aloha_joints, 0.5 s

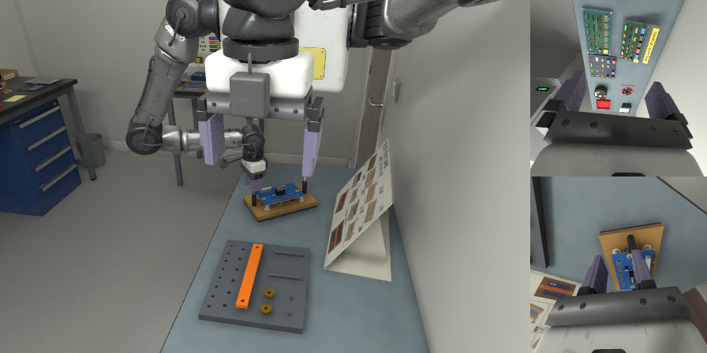R joints 5 33 -118 120 -10 -88 -16, -80 -120 135, 0 0 -100, -77 -64 0, 40. L joints 110 19 -107 74 -69 85 -128, 609 89 606, 0 0 -100, 0 100 0, 94. Torso joints 749. Base. Camera 949 179 779, -84 -21 -50, -24 97 0
[1.924, 0.330, -1.873, 1.300, -1.200, 1.491, -2.236, 1.00, 0.094, 0.575, -2.059, 2.101, -0.170, -1.540, -0.281, 0.43, 0.749, 0.000, 0.000, 0.000]

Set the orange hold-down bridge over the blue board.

[1.924, 0.330, -1.873, 1.300, -1.200, 1.492, -2.236, 1.00, 0.395, 0.511, -2.002, 2.146, 0.166, -1.528, -0.689, 0.43, 0.749, 0.000, 0.000, 0.000]
